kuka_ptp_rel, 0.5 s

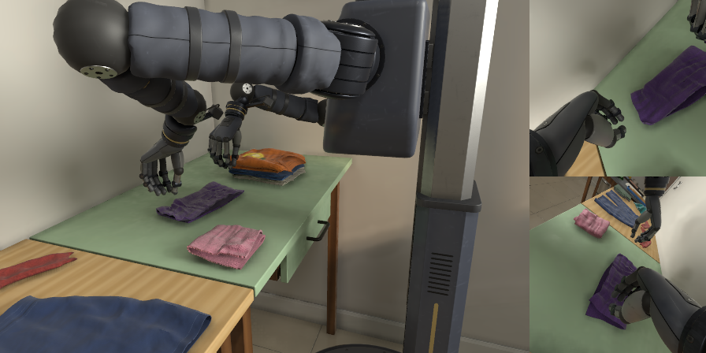R joints 40 41 -42 110 80 -78 -34, 454 -117 895, 0 0 -100, 12 99 0, 10, tips 15 34 124, 21 59 125, 4 59 125, -12 60 122, -28 62 110. L joints 102 47 -122 127 44 -59 86, 473 144 906, -2 0 -100, -98 20 2, 8, tips 16 -36 123, 21 -58 124, 4 -60 125, -13 -60 122, -28 -62 109. Torso joints 684. Base. Camera -70 824 1201, 39 -87 -31, -92 -39 -4

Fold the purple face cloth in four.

R: PTP_REL {A1 0.58, A2 -2.29, A3 -1.62, A4 -2.48, A5 0.03, A6 -0.42, A7 -3.41}
R: GRIP(0.0)
R: SET_thumb({thumb_x 0.5, thumb_y 8.8, thumb_z -1.0})
R: SET_index({index_x 0.0, index_y -3.4, index_z -0.4})
R: SET_middle({middle_x 0.0, middle_y -4.0, middle_z 0.8})
L: PTP_REL {A1 -4.85, A2 -8.72, A3 3.19, A4 0.45, A5 -2.35, A6 -6.13, A7 7.08}
L: GRIP(0.0)
L: SET_thumb({thumb_x -1.3, thumb_y 12.6, thumb_z 5.5})
L: SET_index({index_x -0.1, index_y -6.9, index_z 3.3})
L: SET_middle({middle_x 0.0, middle_y -2.3, middle_z 2.4})
